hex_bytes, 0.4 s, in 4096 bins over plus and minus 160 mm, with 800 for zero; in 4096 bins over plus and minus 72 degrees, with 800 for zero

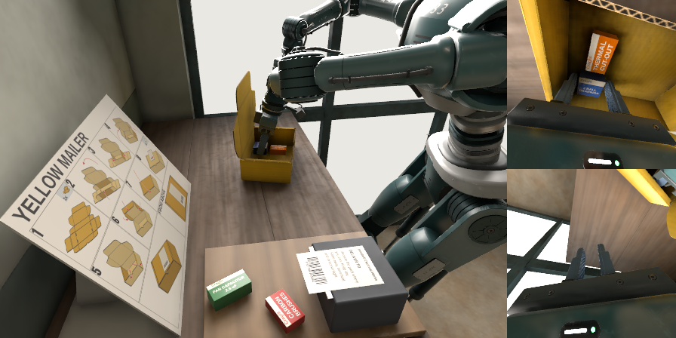R 107 343 1032, -7 99 8, -82 -1 -58, 24. L 16 452 857, -24 97 4, -17 0 -99, 51. Base. Camera 1296, -1 53 85, 100 3 0

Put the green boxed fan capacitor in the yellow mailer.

800800800800800800C837887FB642800800800883800800800
